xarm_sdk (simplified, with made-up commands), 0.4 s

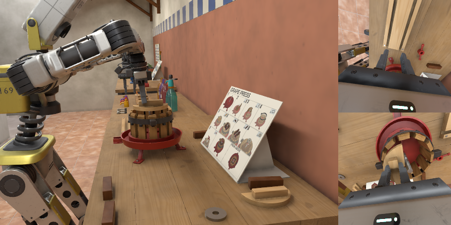R 403 37 240, 10 -1 -99, -1 100 -1, 23. L 349 361 233, 0 0 -100, 100 2 0, 34. Base. Camera 349 -1135 445, 13 97 -22, 99 -14 -3
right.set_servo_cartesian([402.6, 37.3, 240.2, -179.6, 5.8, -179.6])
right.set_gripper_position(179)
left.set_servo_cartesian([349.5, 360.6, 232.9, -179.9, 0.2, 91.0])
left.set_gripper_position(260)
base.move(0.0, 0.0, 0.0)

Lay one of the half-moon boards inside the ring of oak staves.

right.set_servo_cartesian([401.2, 43.2, 218.5, -179.9, 6.3, -179.1])
right.set_gripper_position(104)
left.set_servo_cartesian([349.4, 360.6, 232.9, -179.9, 0.2, 91.0])
